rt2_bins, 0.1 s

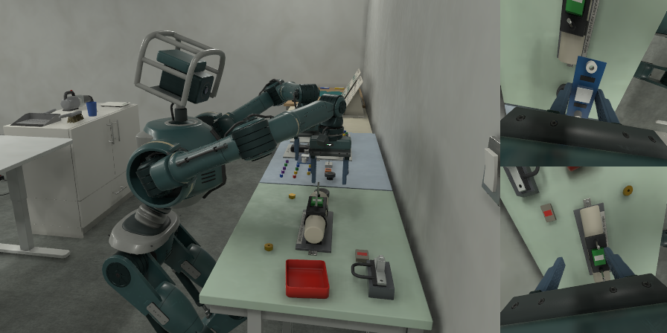R 483 -42 188, 1 0 -100, -100 -4 -1, 74. L 393 161 190, 0 1 -100, -100 -4 0, 43. Base. Camera 537 -1246 598, -22 93 -30, 97 23 0

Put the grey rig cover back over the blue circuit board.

0 138 112 124 128 128 128 84 134 112 130 128 128 128 163 128 128 128
